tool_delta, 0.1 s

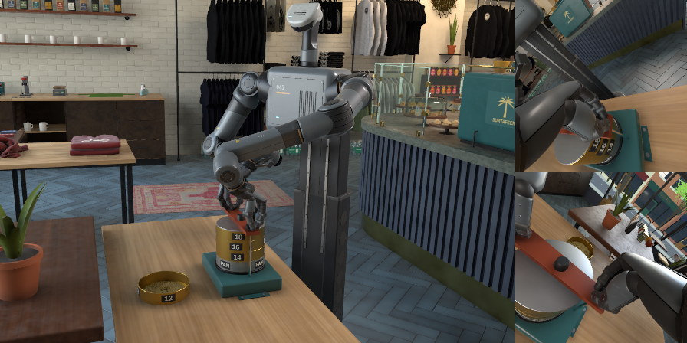R -72 520 1664, 0 100 -2, -91 -1 -41, 8, tips 22 36 122, 24 53 122, 6 68 126, -14 59 121. L 0 522 1469, 0 100 1, -65 1 -76, 7, tips 21 -37 121, 24 -53 121, 6 -68 125, -14 -59 121. Base. Camera 746, 0 23 97, 100 -2 0

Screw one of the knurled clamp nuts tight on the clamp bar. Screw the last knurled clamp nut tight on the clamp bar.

R491499500500499500492t500504499i500499500m500498500r500499500 L492498498499500500493t499497499i500501500m500503499r500501500 B500500500
